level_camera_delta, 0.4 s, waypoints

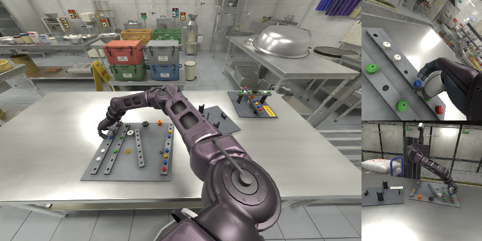R -364 494 394, -4 100 -2, -97 -5 -23, 23, tips 13 22 104, 20 58 105, 6 57 105, -8 34 55, -18 33 50. Base. Head -52 44. Camera 531, 0 70 72, 100 0 0

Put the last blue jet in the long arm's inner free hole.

R500502501500500500502t500498500i500500500m500501500r500500500l500500500 B500500500
